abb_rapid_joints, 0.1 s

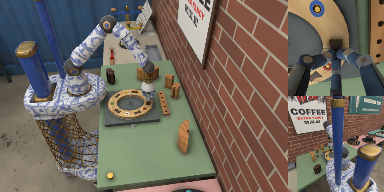R joints -12 40 -29 107 29 41 8, 505 -86 85, 0 0 -100, 74 -67 0, 1, tips 0 -8 147, 8 5 147, -7 4 147. Torso joints 584. Base. Camera 355 -1145 1068, 8 74 -67, 99 -13 -2
MoveAbsJ [-11.7,40.2,-29.4,106.6,29.2,40.8,7.8], vmax, fine, tool0;
g_MoveTo 0.9;
Set_thumb [0.0,-8.1,147.1];
Set_index [7.6,4.7,147.2];
Set_middle [-7.0,4.5,147.5];
Set_torso [584.0];
Set_base [0.0,0.0,0.0];

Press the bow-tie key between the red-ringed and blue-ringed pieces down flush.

MoveAbsJ [-11.6,40.5,-29.2,106.6,29.4,40.6,7.7], vmax, fine, tool0;
g_MoveTo 0.0;
Set_thumb [0.0,-4.6,145.2];
Set_index [3.6,1.7,144.7];
Set_middle [-2.5,1.5,145.0];
